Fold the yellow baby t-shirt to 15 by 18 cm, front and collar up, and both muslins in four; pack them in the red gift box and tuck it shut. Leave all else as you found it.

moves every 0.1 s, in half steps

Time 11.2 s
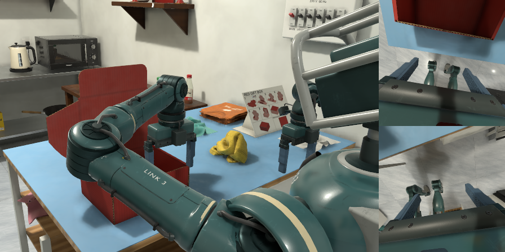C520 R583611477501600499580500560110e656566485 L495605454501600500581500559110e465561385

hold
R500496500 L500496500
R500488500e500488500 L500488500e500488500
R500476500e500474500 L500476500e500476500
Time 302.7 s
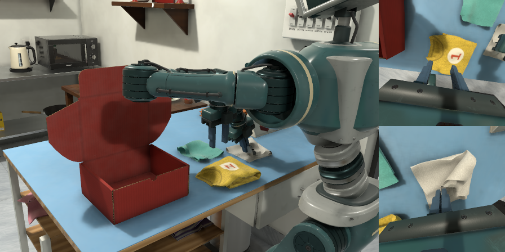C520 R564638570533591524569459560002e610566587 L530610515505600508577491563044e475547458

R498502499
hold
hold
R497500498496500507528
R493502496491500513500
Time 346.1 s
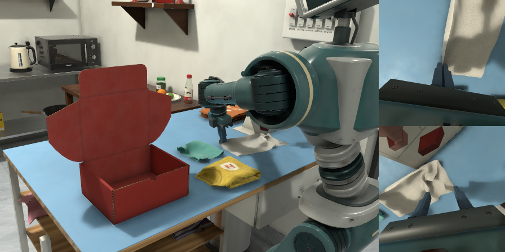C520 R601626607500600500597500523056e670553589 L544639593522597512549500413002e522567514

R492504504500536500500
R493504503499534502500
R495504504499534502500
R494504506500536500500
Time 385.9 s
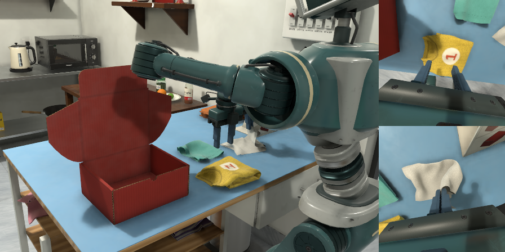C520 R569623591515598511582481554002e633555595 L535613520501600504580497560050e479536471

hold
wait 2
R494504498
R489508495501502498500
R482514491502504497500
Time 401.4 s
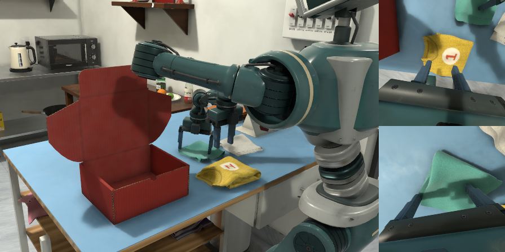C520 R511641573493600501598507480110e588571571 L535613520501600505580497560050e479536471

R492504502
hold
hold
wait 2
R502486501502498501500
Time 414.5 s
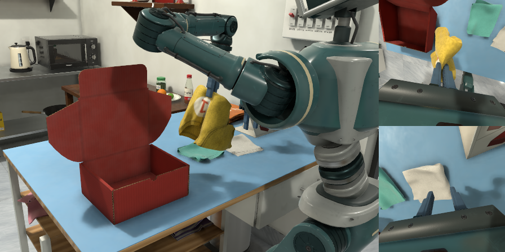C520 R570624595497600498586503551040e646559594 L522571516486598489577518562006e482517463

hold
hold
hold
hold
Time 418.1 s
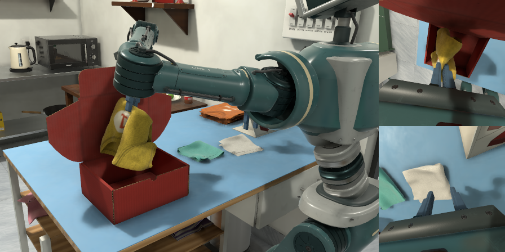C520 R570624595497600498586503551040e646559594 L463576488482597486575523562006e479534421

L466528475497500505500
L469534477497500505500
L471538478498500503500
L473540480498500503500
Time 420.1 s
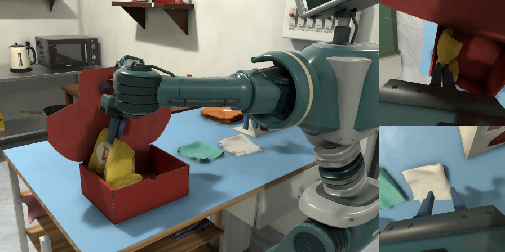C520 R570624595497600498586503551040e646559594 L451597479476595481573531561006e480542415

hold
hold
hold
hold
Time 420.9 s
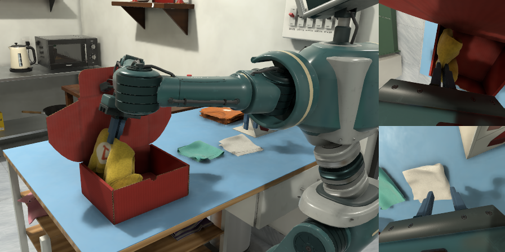C520 R570624595497600498586503551040e646559594 L451597479476595481573531561006e480542415

hold
hold
hold
hold
L502508501
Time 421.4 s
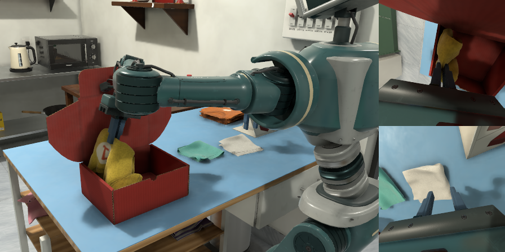C520 R570624595497600498586503551040e646559594 L451597479476595481573531561006e480542415

L505516503502500501500
L511522505501498503500
L514524504
L517524507502498501500e498498506
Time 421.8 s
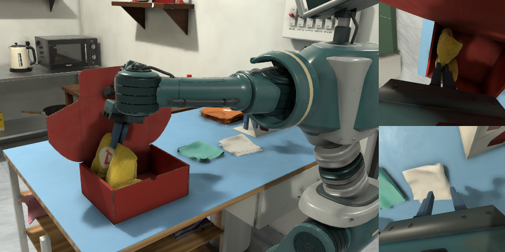C520 R570624595497600498586503551040e646559594 L454602480475595481572531562006e480543416

L519524508502496501500e497498508
L522522510e497498508
L526522508500498500500
L525518509503496499500
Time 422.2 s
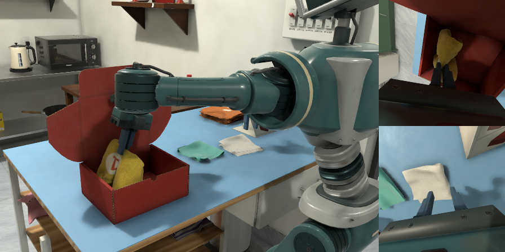C520 R570624595497600498586503551040e646559594 L459607482475595482571531564006e479542418

L524520511
L524520514
L524518514500498500500
L524518514
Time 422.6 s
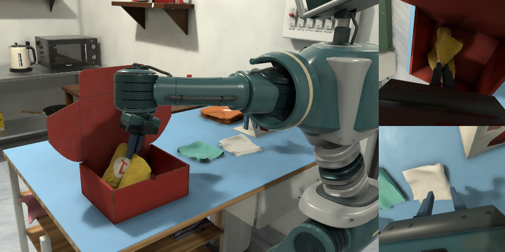C520 R570624595497600498586503551040e646559594 L464611485475595482569530565006e478543420

L524518514501498498500
L519514510
L514508507
L507504504
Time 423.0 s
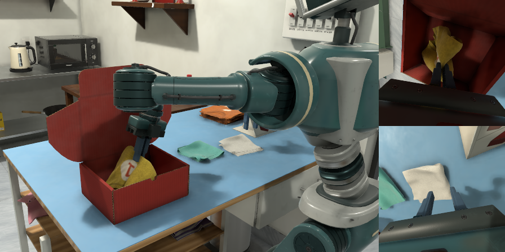C520 R570624595497600498586503551040e646559594 L469614487476595482569529566006e477543423

hold
L500500500
hold
hold
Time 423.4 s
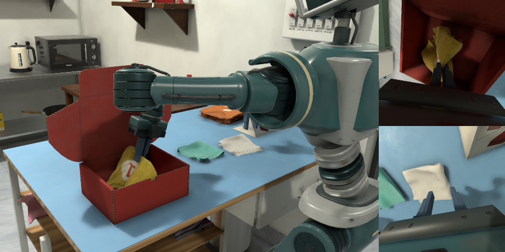C520 R570624595497600498586503551040e646559594 L469614487476596482569529566006e477543424

hold
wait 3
L505502503504500498500
L513506509506500494500
L520512513506500492500
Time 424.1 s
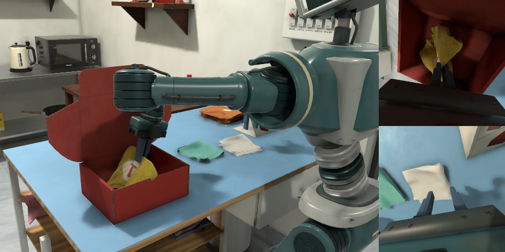C520 R570624595497600498586503551040e646559594 L470615488478596485570526567006e477544423

L525516517507502490500
L524518518509502487500
L522520517511502488500
L521520516511502488500
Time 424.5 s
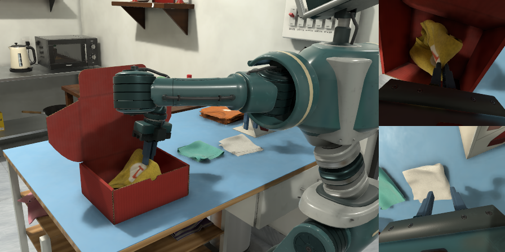C520 R570624595497600498586503551040e646559594 L475619492487599491572516567006e477545424

L521522516509502487500
L518524517509500487500
L515526517511500488500
L510522514509502489500
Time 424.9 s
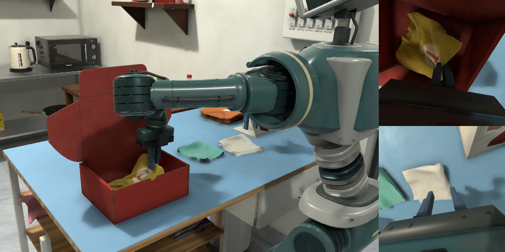C520 R570624595497600498586503551040e646559594 L479624495496600498574504567006e477547425

L506516509506502492500
L504508505
hold
hold
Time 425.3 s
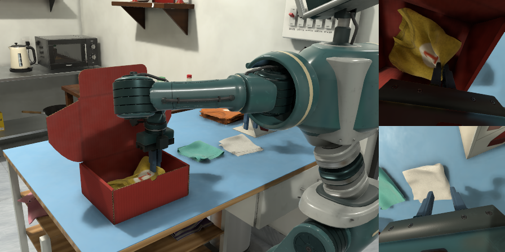C520 R570624595497600498586503551040e646559594 L480626497500600500574500567006e477548425

hold
L495492497499500502500
L488482492498498503500
L483474489496496507500
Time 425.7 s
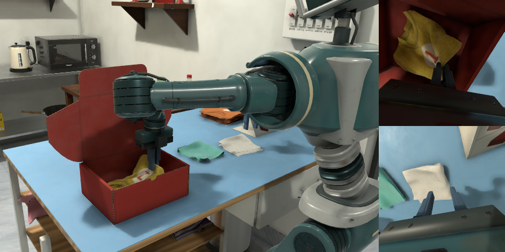C520 R570624595497600498586503551040e646559594 L479624496498600499574502568006e477547424

L480468487494496508500
L476466486493496510500e502484497
L474466485493496510500
L475466483493494507500
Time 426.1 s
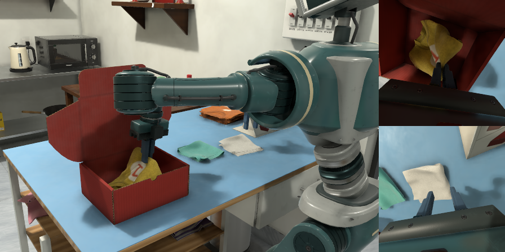C520 R570624595497600498586503551040e646559594 L473616492491599494571511569006e477544422

L475466483494490506500
L472466484494488506500
L472466484493484503500
L472466484493482503500
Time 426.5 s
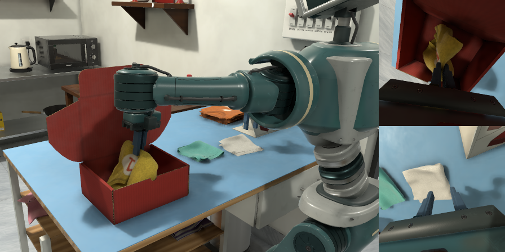C520 R570624595497600498586503551040e646559594 L467609489489599488563516576006e478543421

L472468484493482503500
L476470486493482503500
L479472488496480502500
L483476489496476502500
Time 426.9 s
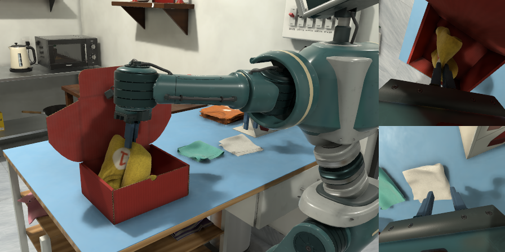C520 R570624595497600498586503551040e646559594 L462602486489598483551520584006e478542421

L487478491496472502500
L487480494498470503500
L490484493498470503500
L493488496496476502500
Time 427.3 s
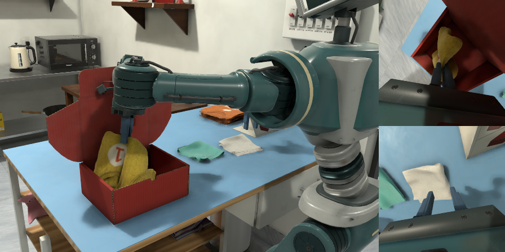C520 R570624595497600498586503551040e646559594 L459598484492597478531523592006e478541422

L497492498497484501500
L497496501500492500500
hold
hold
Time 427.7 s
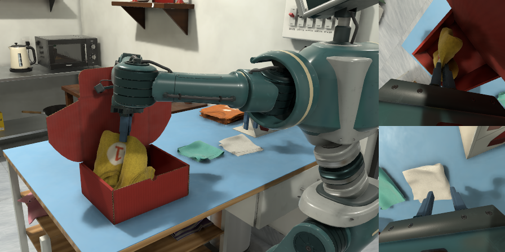C520 R570624595497600498586503551040e646559594 L459597484493597477526524594006e477540422

hold
hold
hold
hold
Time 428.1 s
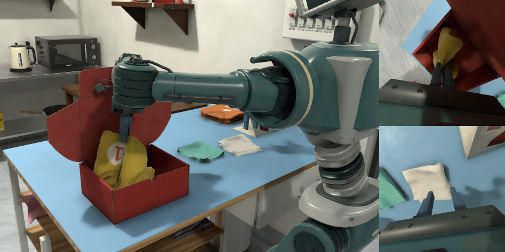C520 R570624595497600498586503551040e646559594 L459597484493597477526524594006e477540422

hold
hold
hold
hold
L500508500499498502500
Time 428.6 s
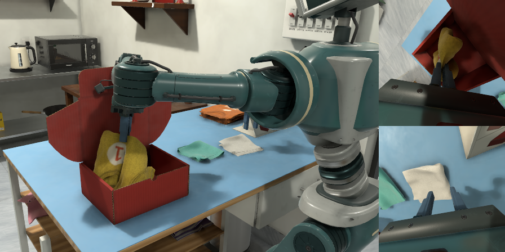C520 R570624595497600498586503551040e646559594 L459597484493597477526524594006e477540422

L500516500e500498500
L502524501499500504500e500498500
L505528503
L508530503499500504500
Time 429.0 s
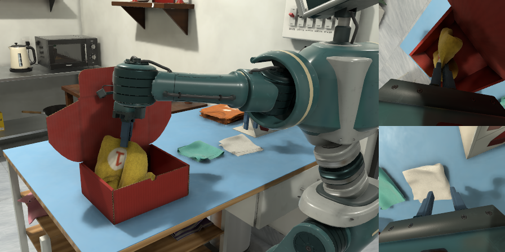C520 R570624595497600498586503551040e646559594 L460602484490597477525525594006e477541423

L509530504
L513528506501502503500
L516526508501504503500
L518524509502504504500
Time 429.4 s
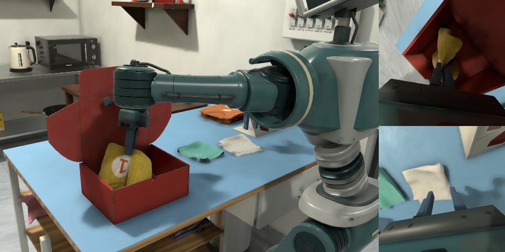C520 R570624595497600498586503551040e646559594 L462609486488597477526525593006e477542424

L519526510503504502500
L519526510503506499500
L519524510503510499500
L521522512503512499500
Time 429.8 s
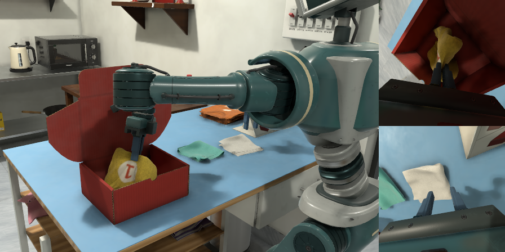C520 R570624595497600498586503551040e646559594 L466614488486597479530524592006e476544426

L520520513503512499500
L517516511503508499500
L513512506503506499500
L507506504
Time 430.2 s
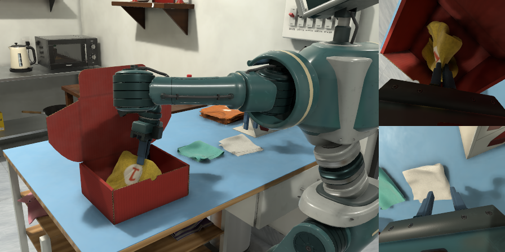C520 R570624595497600498586503551040e646559594 L471618490485597483537522590006e476545427

hold
hold
hold
L495494497500498500500
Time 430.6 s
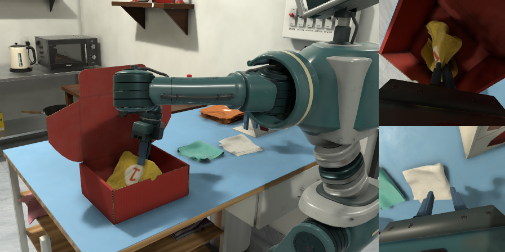C520 R570624595497600498586503551040e646559594 L471618490485597483537522590006e476545427

L490486493500496500500
L484480492500492500500
L482474491500490500500
L482472491500488500500
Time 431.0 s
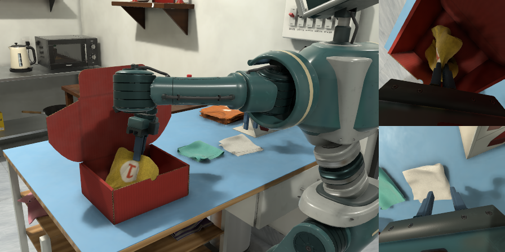C520 R570624595497600498586503551040e646559594 L467613489486597482532521592006e477544425

L484470492500488500500
L487468494498488499500e501488498
L488466497498488499500e501484498
L489464498499488502500
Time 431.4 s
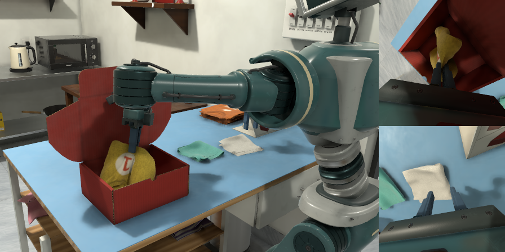C520 R570624595497600498586503551040e646559594 L464606487488597481523522595006e477542424

L491460499499488502500
L493464500499488502500
L496472502499490502500
L504484508
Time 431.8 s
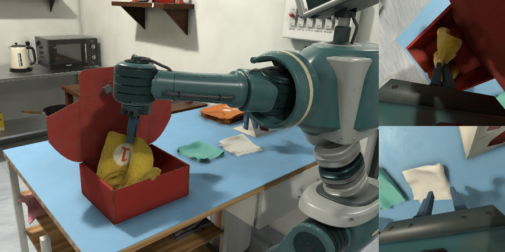C520 R570624595497600498586503551040e646559594 L463599488488597479515523596006e477540424

L512492515499500502500
L522498522499502502500
L529500524502504501500
L533500527502506501500
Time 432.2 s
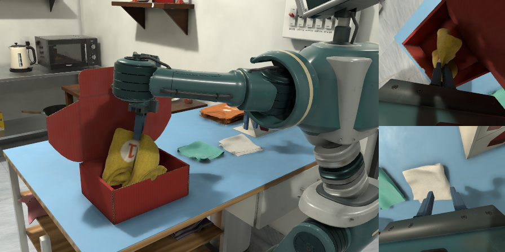C520 R570624595497600498586503551040e646559594 L468598493487597480518523596006e476539428

L531500525500508500500
L528500523498516499500
L526500519498524499500e498490521
L524500518498526499500
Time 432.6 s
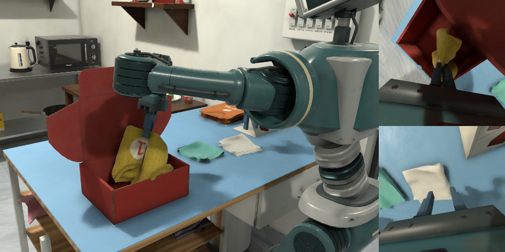C520 R570624595497600498586503551040e646559594 L474599497484597480531524592006e475538433

L522500517497526498500
L519500518497526498500
L517500514497526498500
L516500513497526498500
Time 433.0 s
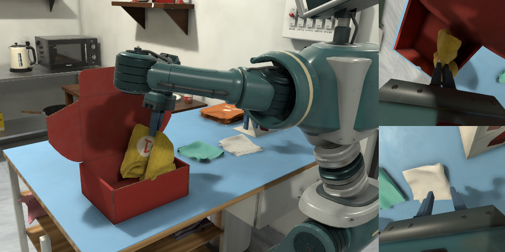C520 R570624595497600498586503551040e646559594 L479599501482597481549525583006e475537437

L514502512497526498500
L512502508497526498500
L510500507497526498500
L508500506497522498500
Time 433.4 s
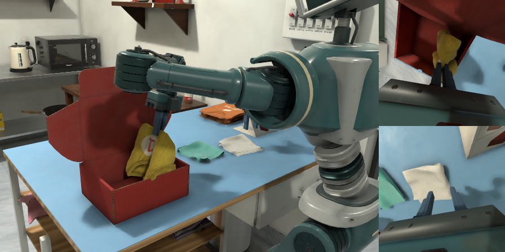C520 R570624595497600498586503551040e646559594 L481599503480597483565526572006e475537439

L505500503498516499500
hold
L500500500
hold
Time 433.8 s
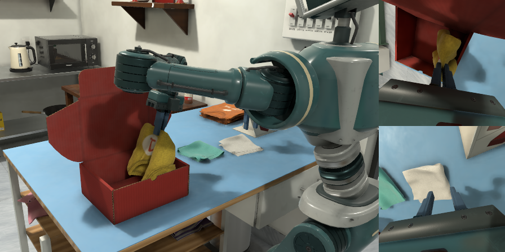C520 R570624595497600498586503551040e646559594 L482599503480597483568526568006e475537439

hold
hold
hold
hold
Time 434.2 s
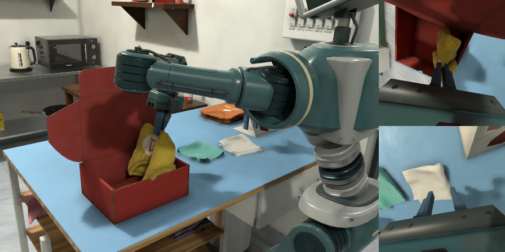C520 R570624595497600498586503551040e646559594 L482599503480597483568526568006e475537439

hold
hold
hold
hold
